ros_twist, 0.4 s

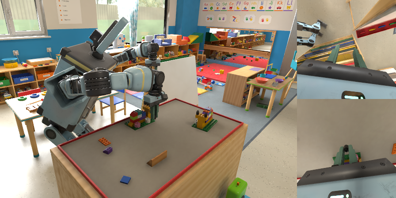R 505 -231 115, 1 -1 -100, -61 -79 0, 14. L 421 372 165, 0 0 -100, 93 38 0, 42. Base. Camera 594 -1167 598, -12 92 -38, 99 14 2

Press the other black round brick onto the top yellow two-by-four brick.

right_twist: {linear: {x: -0.085, y: 0.216, z: 0.056}, angular: {x: 0.00, y: 0.00, z: 0.00}}
right_gripper: {position: 0.000}
left_twist: {linear: {x: 0.000, y: 0.000, z: 0.000}, angular: {x: 0.00, y: 0.00, z: 0.00}}
left_gripper: {position: 0.042}
cmd_vel: {linear: {x: 0.000, y: 0.000}, angular: {z: 0.000}}
